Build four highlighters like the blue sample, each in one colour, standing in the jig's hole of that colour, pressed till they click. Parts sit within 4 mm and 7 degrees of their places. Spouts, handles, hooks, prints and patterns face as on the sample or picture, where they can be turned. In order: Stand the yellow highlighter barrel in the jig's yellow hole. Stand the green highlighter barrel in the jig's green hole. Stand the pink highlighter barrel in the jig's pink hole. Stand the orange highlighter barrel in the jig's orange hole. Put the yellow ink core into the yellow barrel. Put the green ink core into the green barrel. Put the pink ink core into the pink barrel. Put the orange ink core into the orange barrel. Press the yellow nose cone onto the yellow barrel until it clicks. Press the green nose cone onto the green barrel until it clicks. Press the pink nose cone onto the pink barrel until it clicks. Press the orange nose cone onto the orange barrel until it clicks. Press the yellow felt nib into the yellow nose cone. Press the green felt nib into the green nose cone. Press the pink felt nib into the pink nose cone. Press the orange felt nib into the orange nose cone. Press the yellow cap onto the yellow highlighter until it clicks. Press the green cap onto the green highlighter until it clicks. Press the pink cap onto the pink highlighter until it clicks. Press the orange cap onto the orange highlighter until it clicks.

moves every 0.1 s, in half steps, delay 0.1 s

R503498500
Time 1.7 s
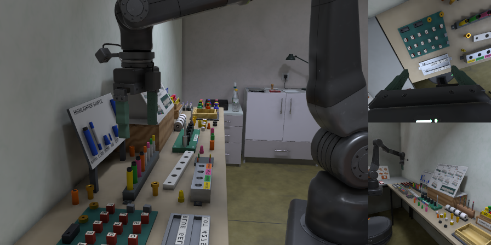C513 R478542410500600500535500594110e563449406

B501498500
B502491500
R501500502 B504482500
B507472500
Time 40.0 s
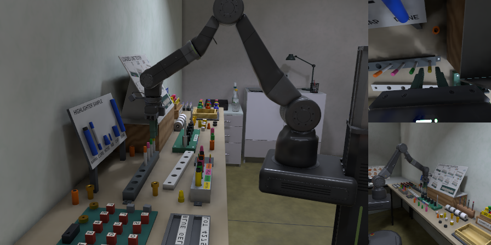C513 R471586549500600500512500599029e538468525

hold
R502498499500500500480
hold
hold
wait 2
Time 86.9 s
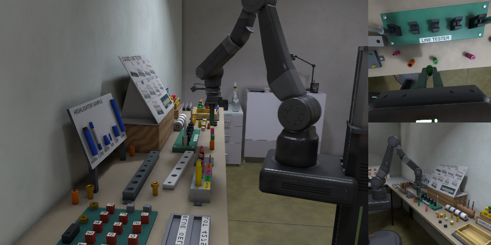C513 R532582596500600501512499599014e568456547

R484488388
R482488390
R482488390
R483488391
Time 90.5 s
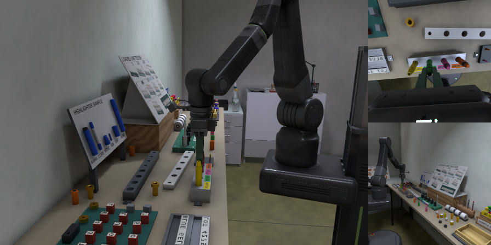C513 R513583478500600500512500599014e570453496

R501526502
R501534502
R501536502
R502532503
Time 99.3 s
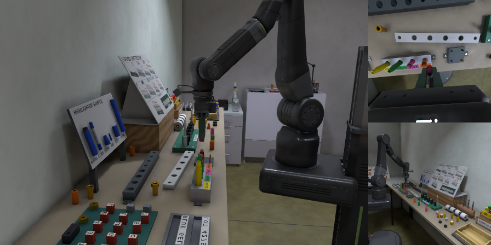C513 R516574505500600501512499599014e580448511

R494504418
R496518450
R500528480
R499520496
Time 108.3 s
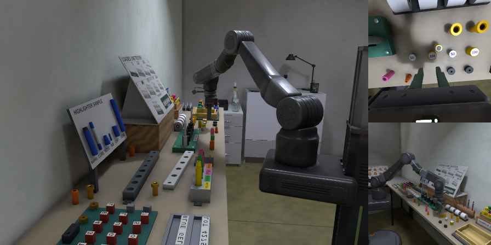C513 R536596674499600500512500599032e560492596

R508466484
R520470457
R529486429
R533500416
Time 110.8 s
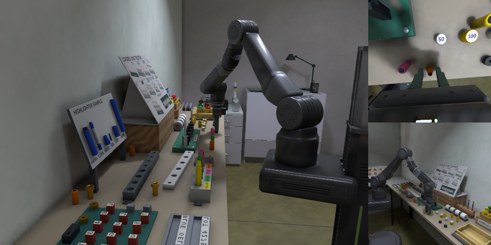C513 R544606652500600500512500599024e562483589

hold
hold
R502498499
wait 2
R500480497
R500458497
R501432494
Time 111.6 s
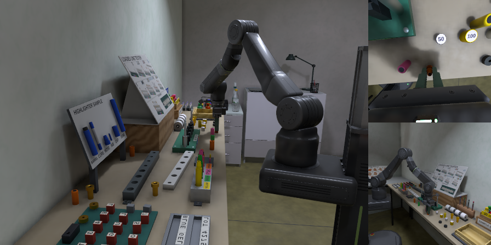C513 R544605653500600500512500599014e563482588

R499416486
R494420457
R487436429
R483460410
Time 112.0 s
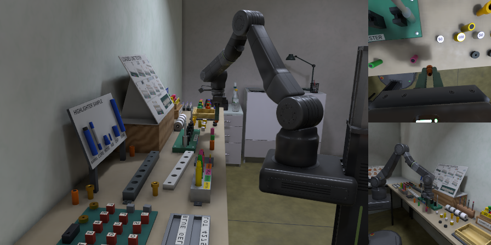C513 R544589648500600500512500599014e566472579

R481482398
R483492394
R483492394
R482490395
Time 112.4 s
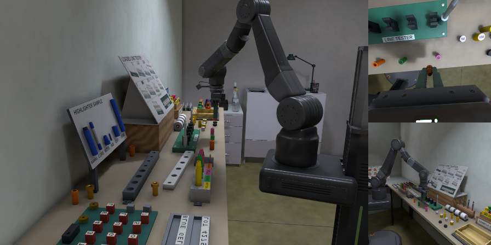C513 R540583627500600500512500599014e567463564

R482490395
R482492395
R483492394
R483492394
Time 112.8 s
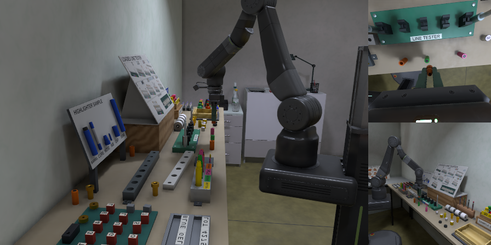C513 R535582604500600501512499599014e569456550

R482492395
R480492396
R482492395
R482492395
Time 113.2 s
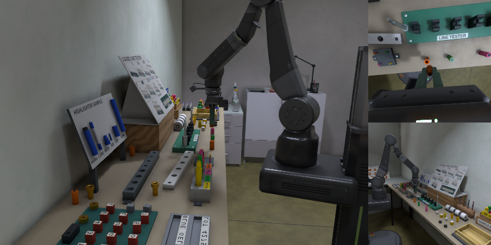C513 R531580581500600501512499599014e572452536

R482492395
R480492396
R480492396
R482492395
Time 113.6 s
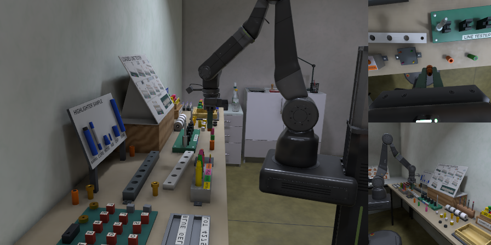C513 R527579558500600501512499599014e577449526

R482492395
R480492396
R480494396
R479494395
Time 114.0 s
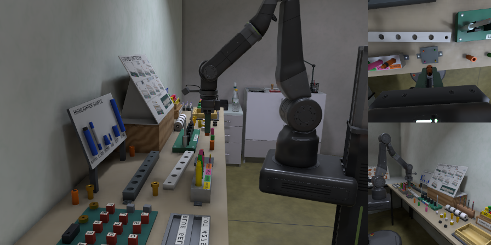C513 R523577535500600501512499599014e580448518

R478492398
R479492402
R482494412
R486502437
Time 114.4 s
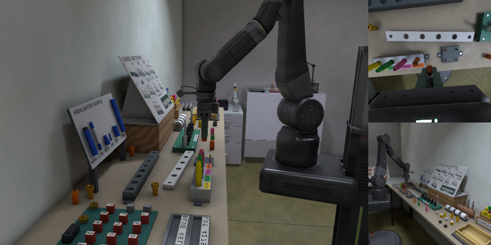C513 R518576510500600501512499599014e580448510

R492510463
R495506484
hold
hold
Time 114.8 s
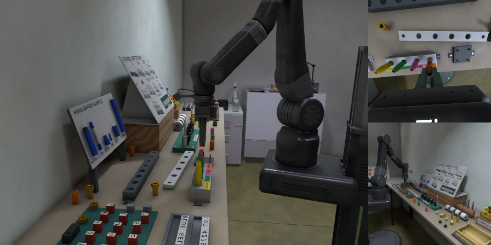C513 R517577503500600500512500599014e578449508

R501500502
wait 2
R500500503
R501500504
hold
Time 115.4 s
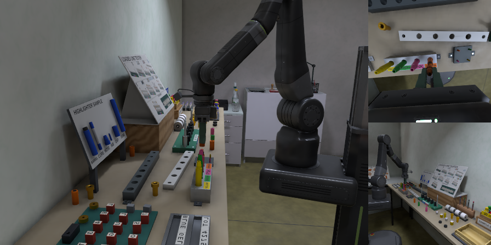C513 R517577503500600500512500599014e578449508

R501500502
hold
hold
R501510502
R501522502
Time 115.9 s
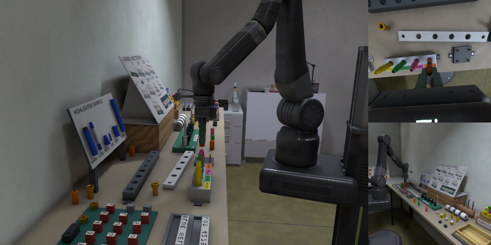C513 R517577503500600500512500599014e578449509

R501526502
R501526502
R501528502
R501528502
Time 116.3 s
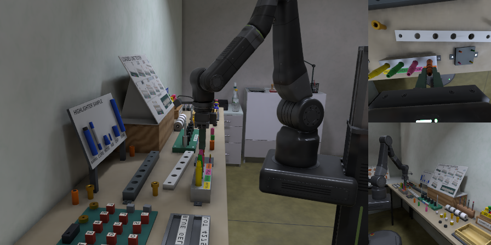C513 R517583503500600500512500599014e573451507

R501528502
R501534502
R503536500
R503532500
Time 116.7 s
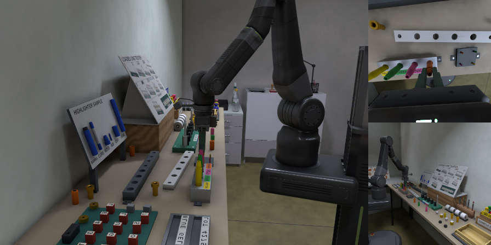C513 R516585503499600500512500599015e570451506

R503518500
R501506502
R501494502
R503484500
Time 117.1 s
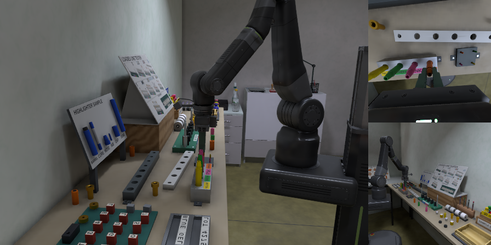C513 R516585503499600500512500599014e571451506

R503484500
hold
R501498502
hold
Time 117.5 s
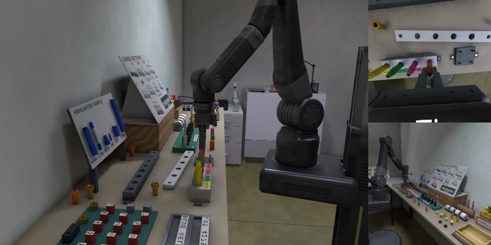C513 R517583503500600500512500599014e573451507

hold
R501506502
R501512502500500500517
R501510502
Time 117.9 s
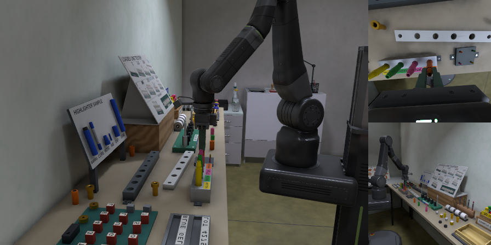C513 R517584503500600500512500599014e572451507

hold
hold
hold
hold
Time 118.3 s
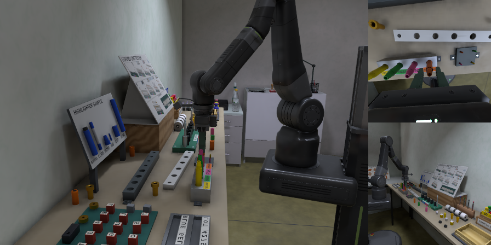C513 R517585503500600500512500599031e571451506

hold
hold
R502480499
R501460502500500500491
R504446512
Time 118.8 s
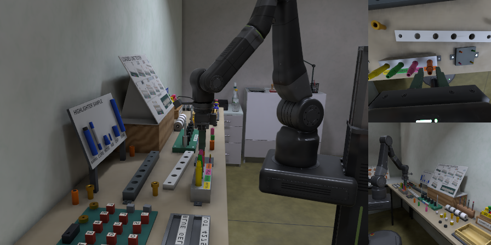C513 R517582503500600500512500599031e572451507

R507446525
R515476552
R522512577
R525534590
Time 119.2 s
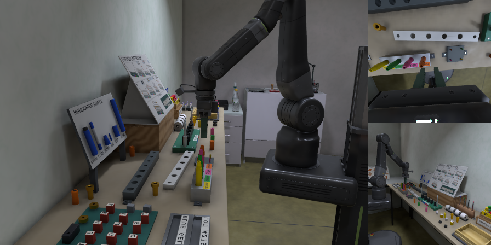C513 R520575514500600500512500599022e581448513

R525540594
R525542597
R525544594
R523552581
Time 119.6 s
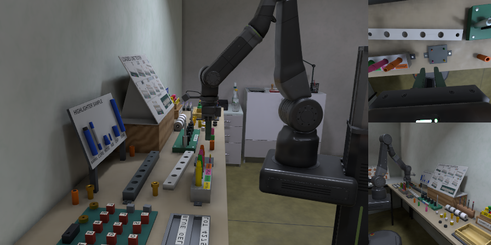C513 R524583532500600499512501599022e577449517

R518560565
R510554538
R504538515
R503520500
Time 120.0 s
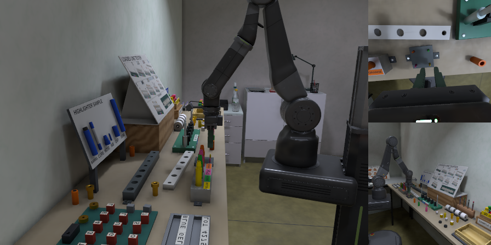C513 R527595544500600499512501599022e564453523

hold
hold
hold
R501516502
R503532500
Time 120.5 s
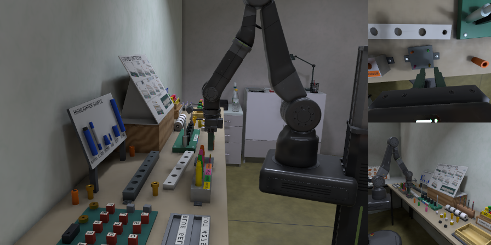C513 R527596544500600500512500599022e561454523

R502538499
R502532499
R502518499
hold
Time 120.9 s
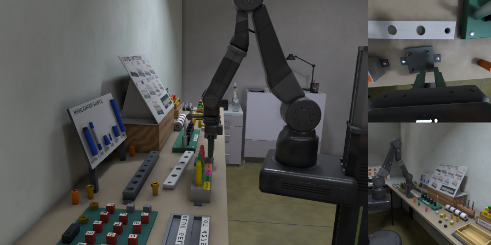C513 R528604544500600500512500599022e552458524

hold
R501498502500500500478
hold
hold
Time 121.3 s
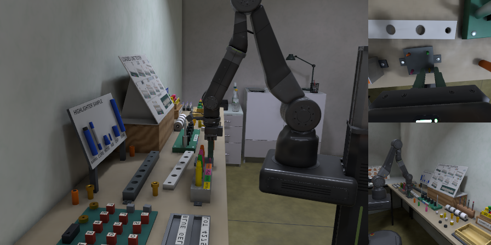C513 R528604544500600500512500599022e552459524

R502500499
hold
hold
hold
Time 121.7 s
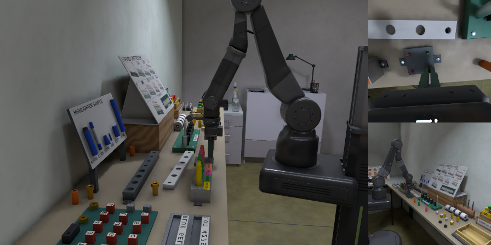C513 R528604544500600500512500599004e552459524

hold
R500482500
R500462500
R503436500
R502416499
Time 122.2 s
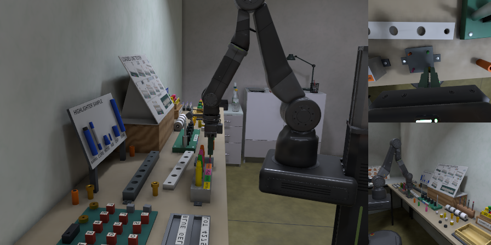C513 R527601544500600500512500599004e556456524

R499404486
R495408468
R490430442
R484456418
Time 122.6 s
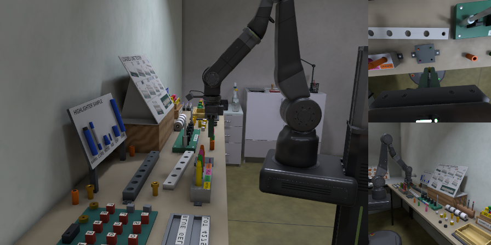C513 R527581540500600500512500599004e579448520

R480474404
R481484398
R481488398
R480488399
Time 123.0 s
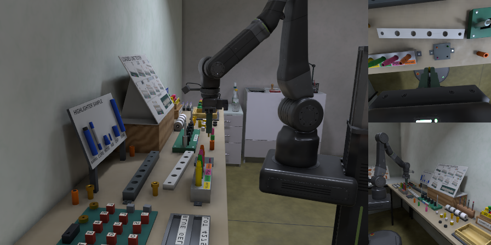C513 R523574520500600501512499599004e586447515

R481488398
R480488396
R480488396
R481490398
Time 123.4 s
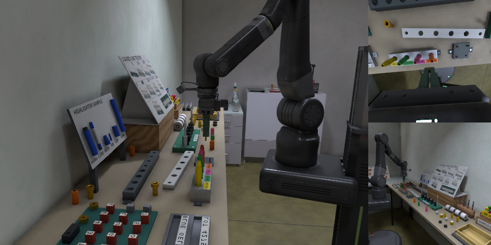C513 R519570498500600501512499599004e584448510

R481490398
R481490401
R483498410
R485510425
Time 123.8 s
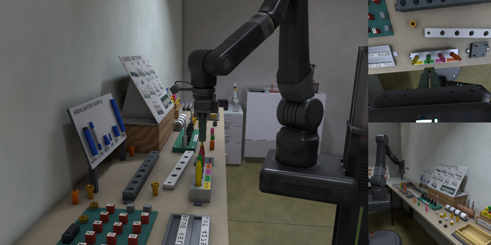C513 R515568475500600501512499599004e580449502

R491522456
R498528484
R500518500
hold
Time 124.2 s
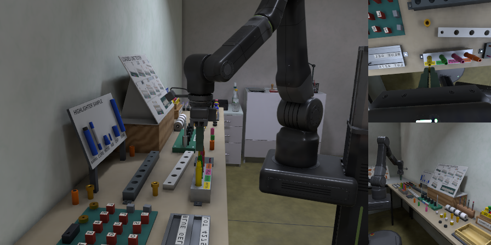C513 R513572464500600500512500599004e575452495

R501500502
hold
hold
R501508502
R501518502
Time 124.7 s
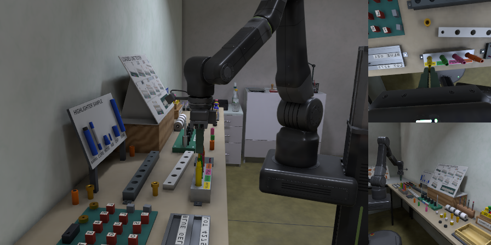C513 R512573464500600500512500599004e574452494

R500522500
R501522502
R501524502
R500526503
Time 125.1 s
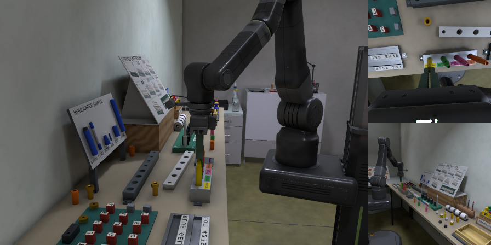C513 R512577464500600500512500599004e572453492

R500526503
R502534503
R505536503
R505532503
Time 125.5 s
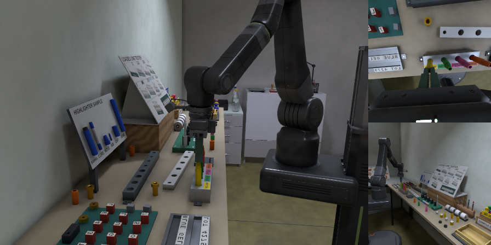C513 R512579464499600500512501599005e570454491

R502520503
R502506503
R501494502
R501484502
